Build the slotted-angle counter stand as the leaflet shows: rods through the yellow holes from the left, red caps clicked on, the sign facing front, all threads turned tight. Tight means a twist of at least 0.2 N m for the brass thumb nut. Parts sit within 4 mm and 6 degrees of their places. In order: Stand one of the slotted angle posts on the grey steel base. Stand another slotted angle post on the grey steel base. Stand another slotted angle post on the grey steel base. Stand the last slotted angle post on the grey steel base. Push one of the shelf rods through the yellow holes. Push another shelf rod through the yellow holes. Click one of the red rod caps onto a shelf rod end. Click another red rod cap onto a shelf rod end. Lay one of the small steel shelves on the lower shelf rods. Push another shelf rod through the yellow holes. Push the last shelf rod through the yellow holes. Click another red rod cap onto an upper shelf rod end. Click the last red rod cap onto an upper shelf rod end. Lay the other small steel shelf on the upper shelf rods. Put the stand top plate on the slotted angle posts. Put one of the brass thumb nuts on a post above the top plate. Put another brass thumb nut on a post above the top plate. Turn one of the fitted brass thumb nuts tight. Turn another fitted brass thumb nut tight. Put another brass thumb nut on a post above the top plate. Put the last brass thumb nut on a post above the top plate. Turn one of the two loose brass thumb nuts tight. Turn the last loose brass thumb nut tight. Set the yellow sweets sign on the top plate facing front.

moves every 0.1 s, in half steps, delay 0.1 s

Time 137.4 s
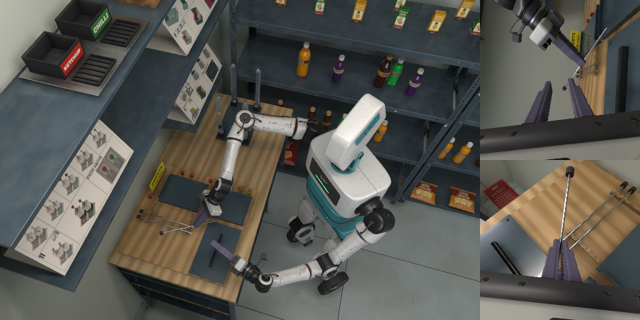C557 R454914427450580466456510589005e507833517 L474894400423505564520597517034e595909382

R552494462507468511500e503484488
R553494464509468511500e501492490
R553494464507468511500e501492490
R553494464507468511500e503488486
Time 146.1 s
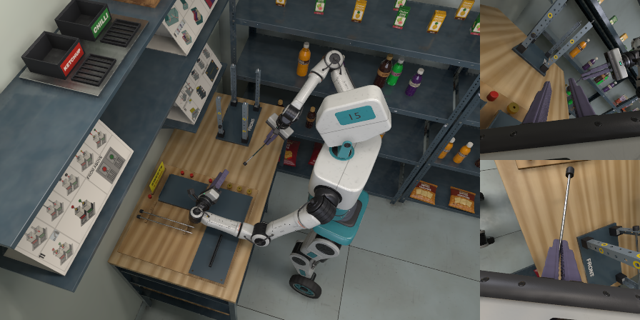C557 R537897534465593505426469559005e608806581 L483901490545511589550415485037e526901412

R486508463497464506500e495514509 L499524468490502465500e494490479
R483526452497464508500 L497526470490500467500
R452532463495468513500 L497522476491500475500
R414532483492474517500 L501514486494500485500
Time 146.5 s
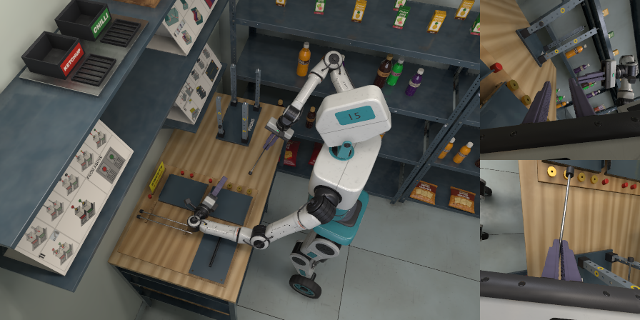C557 R531901525459591493415465539005e604811582 L483906483547506588528404491037e524899408

R395530497492480519500e462546502 L499506494497500492500
R390524506492482523500e464544498
R390518510492482523500
R399514515494484521500
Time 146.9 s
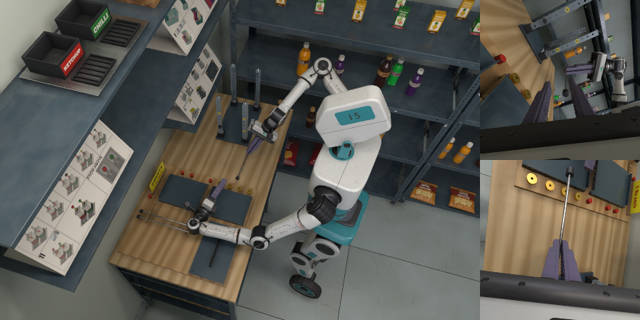C557 R507907526449584480415455528005e596822582 L483906482547505588525403492037e524899408

R437508511497492514500
R478500504
hold
hold
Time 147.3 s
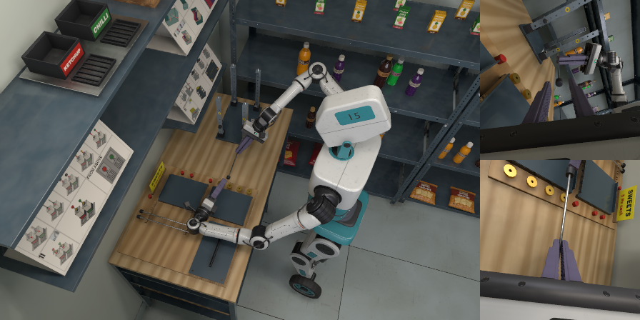C557 R499908527445580478417450525005e593825582 L483906483547505588525403492037e524899408

hold
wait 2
R498498500
hold
hold
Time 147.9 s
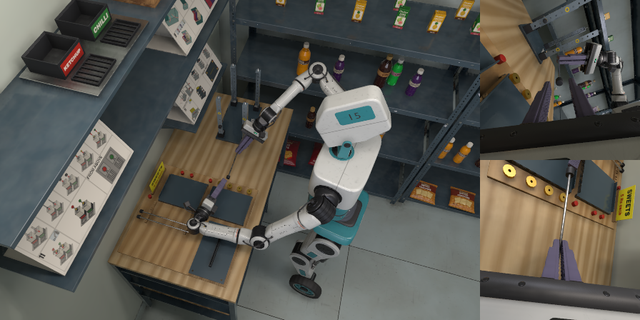C557 R499908527445580478417450525005e593825582 L483906483547505588525403492037e524899408

hold
R498500504 L505502514
R499500508 L511502525
R497498510 L511502529
R497498510 L511502527
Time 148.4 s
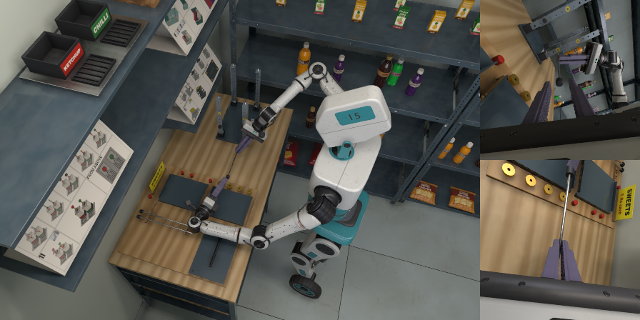C557 R498908528445580478417450525005e594826582 L484907486548505588525403492037e525900410

R499500512 L511502527
R503500514 L511502529
R503498514 L511502529
R503498514 L511502525500502500500
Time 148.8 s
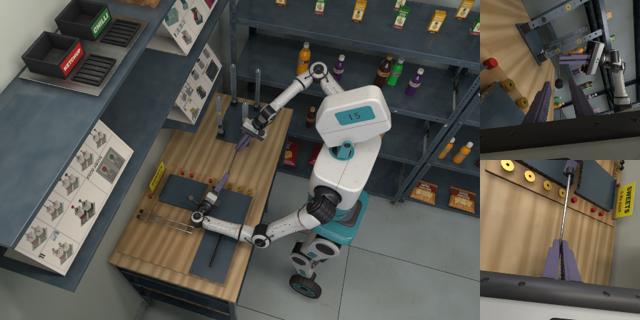C557 R499908531445580478417450525005e595827584 L487907493548505588525403492037e527902412

L506500515
hold
hold
L500500498500498500463
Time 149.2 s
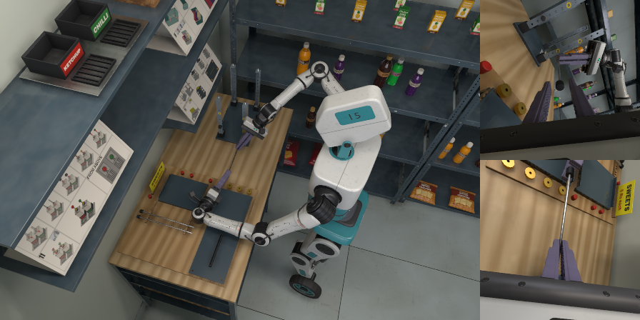C557 R499908533445580478417450525005e596827584 L488907495548505587525403492037e527902413

R500500500
hold
hold
hold
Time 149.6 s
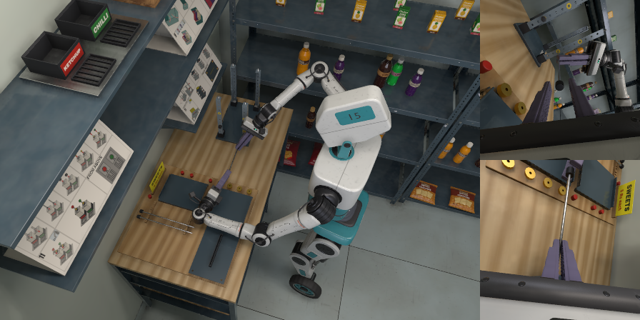C557 R499908532445580478417450525005e596827584 L488907495548505588525403492018e527902413

hold
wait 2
R500500500500498500517
hold
hold
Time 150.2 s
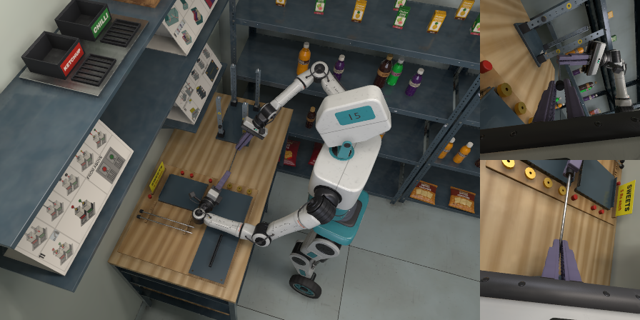C557 R499908533445580477417450525005e596827584 L488907495548505588525403492017e527902413

hold
hold
hold
R513482505 L503500512
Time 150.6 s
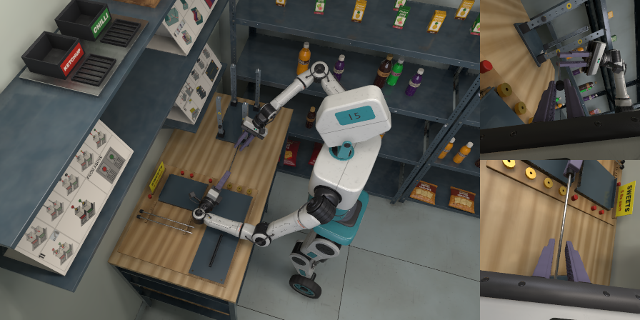C557 R499908532445580477417450524022e596827584 L488907495548505588525403492017e527902413

R534450515500502500500 L511498529
R547426523504504498500e554452514 L519498544
R547420527512506495500 L520498554500498500500
R543424530519510492500 L521500562
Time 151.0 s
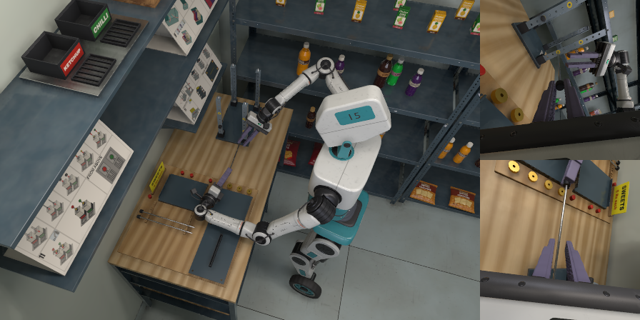C557 R506896536445581480417450525022e606818587 L491907503548506588525403493017e529904417

R542430532523514490500 L522500572e513510543
R542448534525516487500 L523498580
R542472534527516487500 L525498582
R540488534529516489500 L525500582
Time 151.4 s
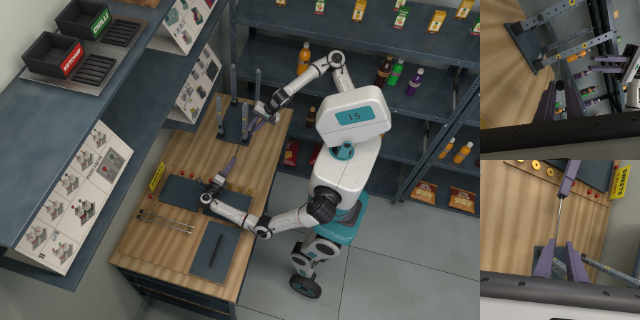C557 R516882543450587500416451525022e611807583 L496907519547505588525403493017e531905426

R540496534529516489500 L523500582
R533500529525514489500e491464469 L523500584
R524500522517510492500 L525500582
R515500512510506495500 L525500582
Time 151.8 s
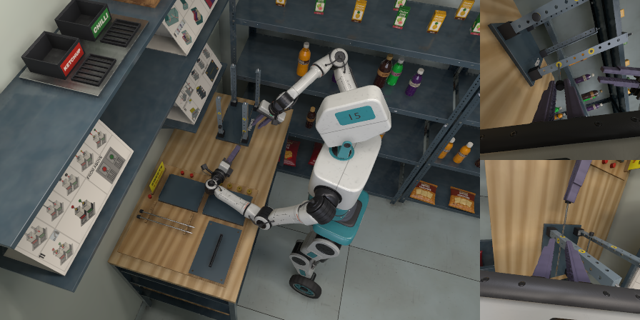C557 R524882550458588523415453525022e610800577 L501907538547505588524403492017e532902438

L525500582
L519500562
L507500529
R500500500502500500500
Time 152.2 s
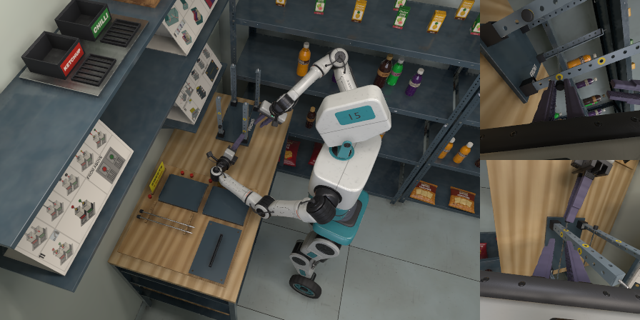C557 R525882551460588526415454525022e609799576 L506907553547505588525403493017e532898446

L500498498
hold
hold
hold
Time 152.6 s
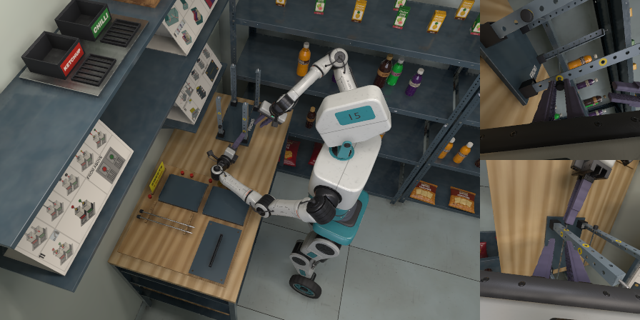C557 R525882551460588526415453525022e609799576 L506907553547506588525403493017e532899446

L502500504
L505498508
L507498511
L505498512
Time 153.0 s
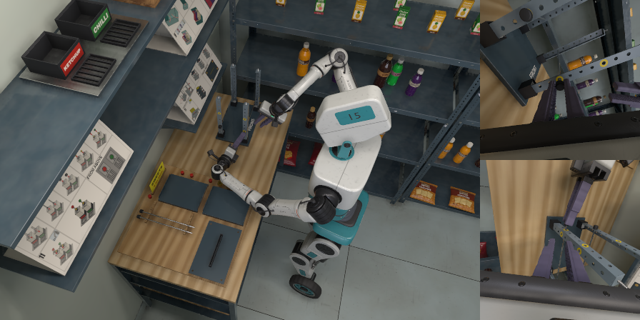C557 R525882551460588526415453525022e609799576 L507907555547505588525403493017e533898447

L505500512
L505500512
hold
hold
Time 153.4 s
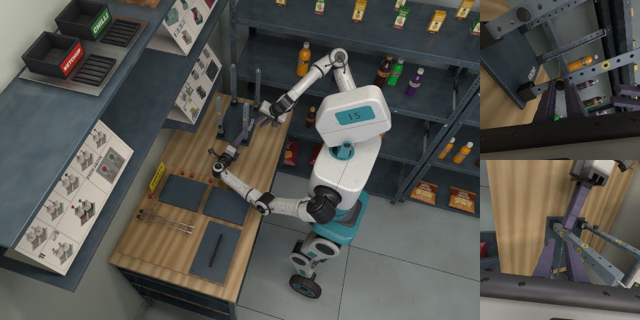C557 R525882551460588526415453525022e609799576 L507907557547505588525403493017e533897448

hold
L505500508
L505500514502500500517
L505498510
L504498504500500500500
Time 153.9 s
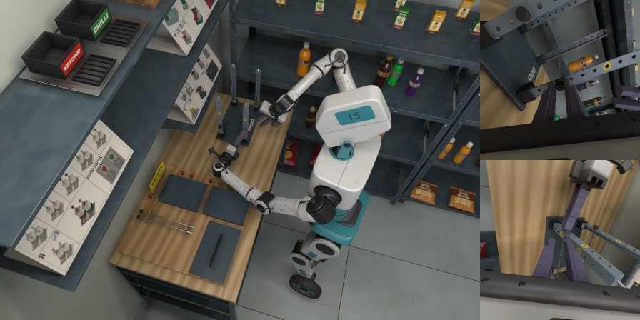C557 R525882551460588526415453525022e609799576 L508907558547505588525403492017e533897449

hold
hold
hold
R496502496496500500504 L495500494
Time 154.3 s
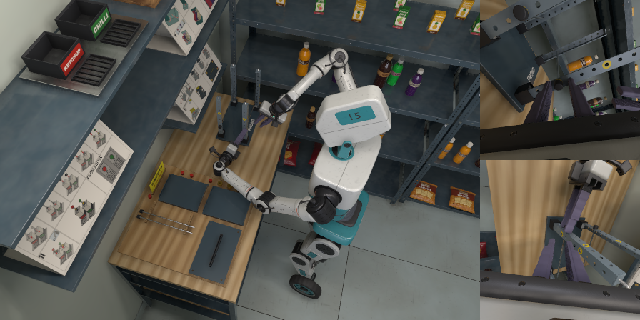C557 R525882551460588526415453525022e609799576 L509907559547505588525403492034e533897449

R478518478485504506500 L483496476
R460536460473510509500 L471490455e492506479
R451544453469510511500 L458472448
R449544451467510512500 L451452451
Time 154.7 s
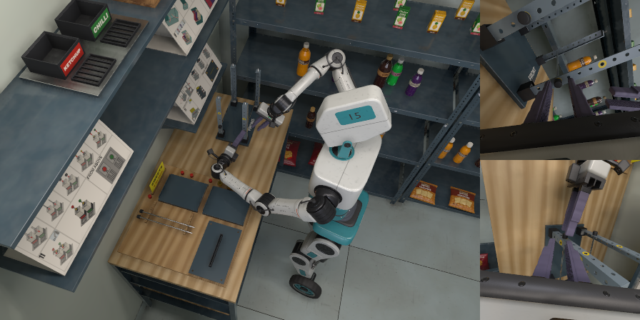C557 R519887545457589516419454536026e604804578 L504905552547505588525403493034e531897445

R451542451467510512500 L447434455
R451542453467510514500e470538505 L445428458
R451542451467510514500e472540505 L443426458
R451540451467510514500e470546505 L443426458
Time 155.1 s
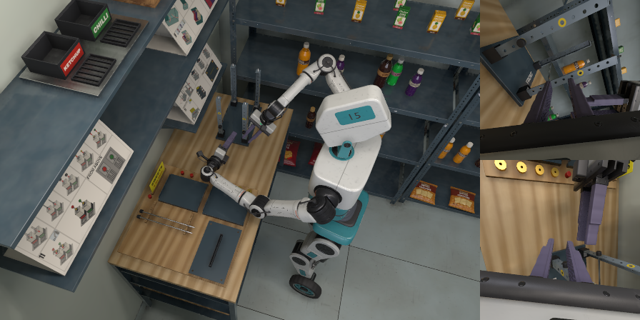C557 R508897535449586498426458553026e597813579 L492891542547505588525403493034e522890441

R449540453465510514500e472548505 L443426460
R449540453465510514500 L446428461
R449540453467510514500 L457446470
R449538453467510514500 L472464481
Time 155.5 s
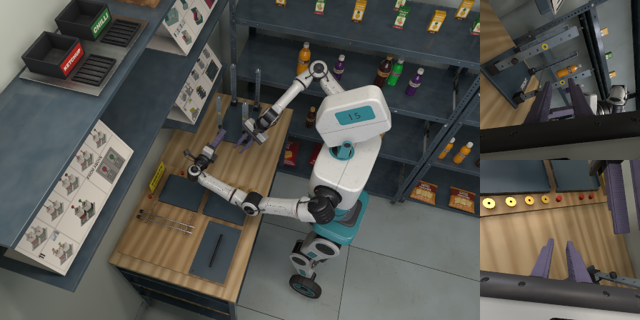C557 R496906524441578481435467568026e590825579 L479874533547505588525403492034e514877440

R451538455465512512500 L487484489
R451538455465512512500
R449538455467510514500 L500500502
R447536455467510515500
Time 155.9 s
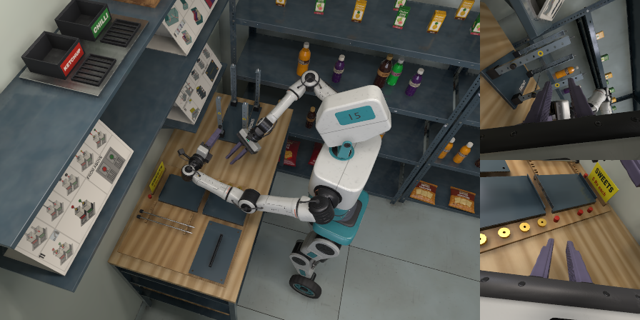C557 R485915514433566468443481580026e585844578 L477871531547505588525403493034e513874440

R447536455467512514500
R451536459469510513500
R463528470475508511500
R476518482483506508500
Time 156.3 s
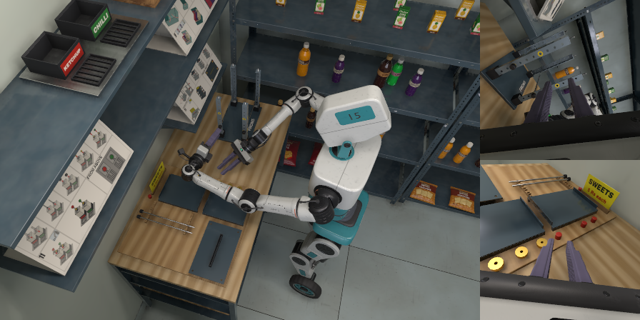C557 R475923504425552459451496587026e583867573 L477871531547505588525403492034e513874440

R489506491492504505500
hold
hold
hold
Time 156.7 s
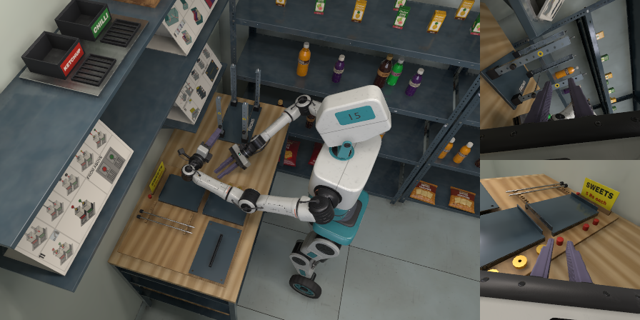C557 R472924502422547458453500588026e584871572 L477871531547505588525403492034e513874440

R483510492
R466520483
R464520482e470498463
R470516485e477498468
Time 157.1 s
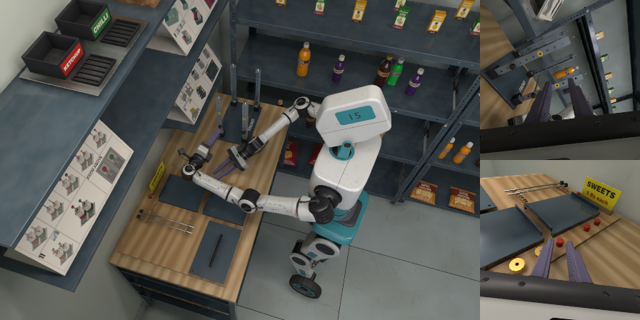C557 R468927500422547458453500588026e579871566 L477871531547505588525403492034e513874440

R476514486e479500470
R481512488e483500474
R487506493e490500485
Re498500496
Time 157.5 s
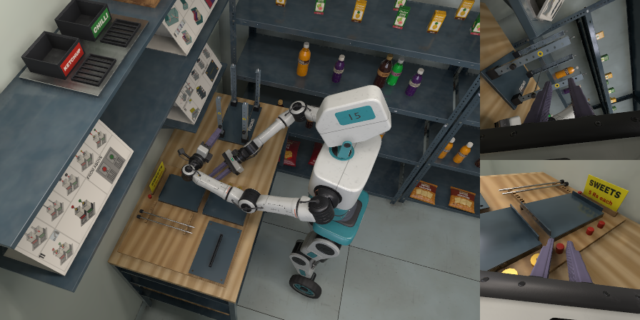C557 R463930497422547458453500588026e575871561 L477871531547505588525403492034e513874440

L500500500
R500500502498500500474
hold
hold
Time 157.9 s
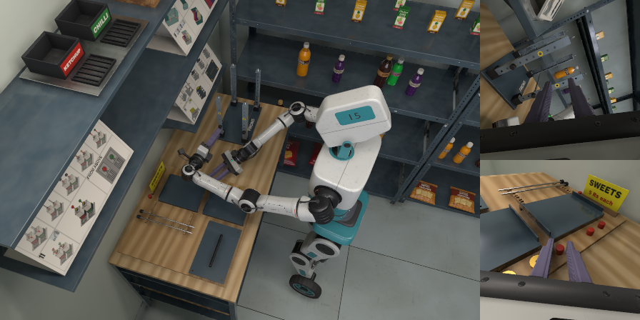C557 R462930497422547458453500588026e575871561 L477871531547505588525403492034e513874440

hold
hold
hold
hold
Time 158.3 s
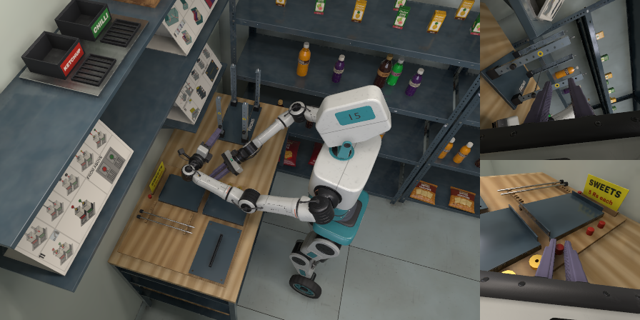C557 R462930497422547458453501588017e575871561 L477871531547505588525403492034e513874440

hold
R500470498
R502442500500502500500e500460520
R515440510494506497500e512470533
R529454523485512494500
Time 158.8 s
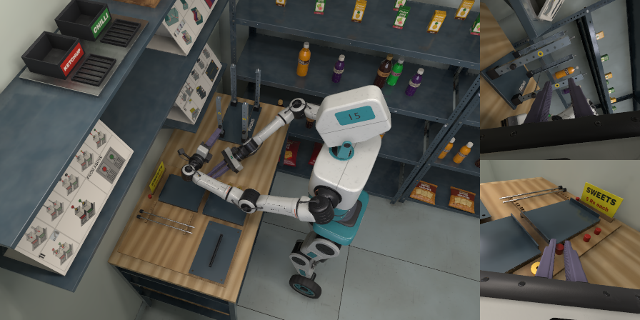C557 R464921498422547459455503589017e576866565 L477871531547505588525403492034e513874440

R538470532481516490500
R542486536479518490500
R544494536477520490500
R544496536475522489500e552534533
